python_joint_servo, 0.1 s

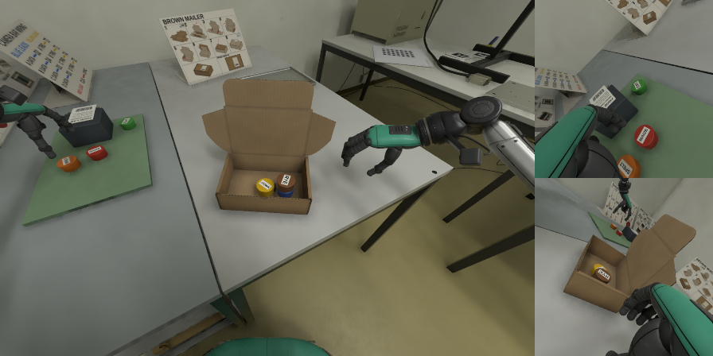R joints 46 54 -23 94 102 -73 -54, 547 -235 831, 8 24 -97, 32 91 25, 50, tips 15 14 124, 21 79 125, 4 80 125, -13 80 122, -27 82 109. L joints 56 63 -20 69 62 -63 0, 626 565 853, 7 0 -100, -98 -19 -7, 88, tips 15 5 125, 24 -98 126, 6 -98 126, -10 -40 66, -22 -39 59. Torso joints 153. Base. Head 0 34. Camera 194 0 1188, 66 0 -75, 0 -100 0
right.servo_j([0.807, 0.950, -0.395, 1.647, 1.778, -1.283, -0.941])
right.gripper.move(0.050)
right.move_thumb(0.015, 0.014, 0.124)
right.move_index(0.021, 0.079, 0.125)
right.move_middle(0.004, 0.080, 0.125)
right.move_ring(-0.013, 0.080, 0.122)
right.move_little(-0.027, 0.082, 0.109)
left.servo_j([0.982, 1.096, -0.353, 1.199, 1.081, -1.108, 0.008])
left.gripper.move(0.088)
left.move_thumb(0.015, 0.005, 0.125)
left.move_index(0.024, -0.098, 0.126)
left.move_middle(0.006, -0.098, 0.126)
left.move_ring(-0.010, -0.040, 0.066)
left.move_little(-0.022, -0.039, 0.059)
torso.move(0.153)
base.move(0.000, 0.000, 0.000)
head.move(-0.002, 0.601)

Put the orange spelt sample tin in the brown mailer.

right.servo_j([0.808, 0.950, -0.395, 1.645, 1.778, -1.283, -0.941])
right.move_thumb(0.015, 0.015, 0.124)
right.move_ring(-0.013, 0.080, 0.121)
left.servo_j([1.155, 1.010, -0.384, 0.927, 1.014, -1.086, -0.119])
left.move_middle(0.006, -0.098, 0.125)
left.move_ring(-0.010, -0.041, 0.065)
left.move_little(-0.021, -0.039, 0.059)
